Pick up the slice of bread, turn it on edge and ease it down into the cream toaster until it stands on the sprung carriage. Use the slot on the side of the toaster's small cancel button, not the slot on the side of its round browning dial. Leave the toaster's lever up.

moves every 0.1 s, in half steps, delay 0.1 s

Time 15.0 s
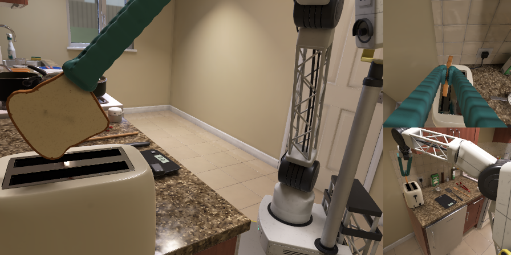C519 R461519348442574466457507590001e597474484

R498514500500484500500
R498522500500484500500
R500530500500488500500
R500536500
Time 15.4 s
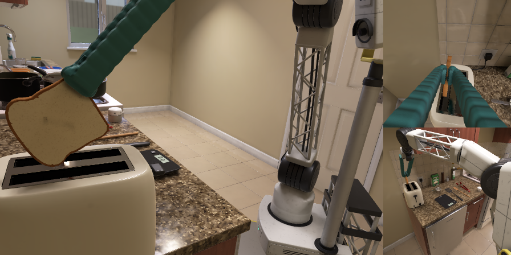C519 R461522348445574461449507586001e597472488

R500538500
R502548500
R502556500
R500556502
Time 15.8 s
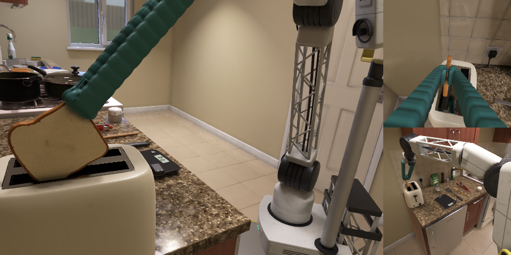C519 R461532348445574461448507585001e598472489

R500552502
R500542502500500498500
R502532502
R513522507498500502500
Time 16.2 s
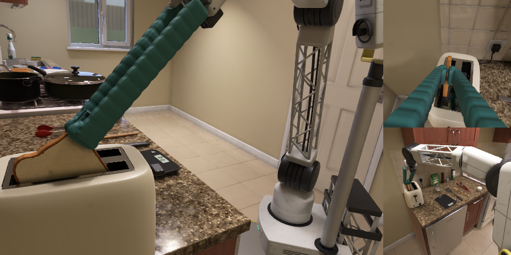C519 R461542348445574460448507585001e599471490

R525514510496500506500
R531510516495500510500
R531514516497500510500
R527516514497500508500
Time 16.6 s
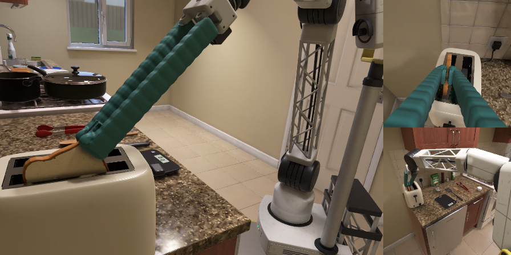C519 R465546350442570459448507585001e604469496

R521512510498500504500
R512508505
R504502502500500500500
R500500500
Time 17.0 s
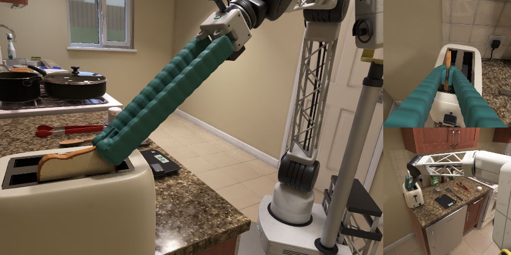C519 R470549352439567457447506585001e610467501

hold
hold
hold
R500500500500500500539
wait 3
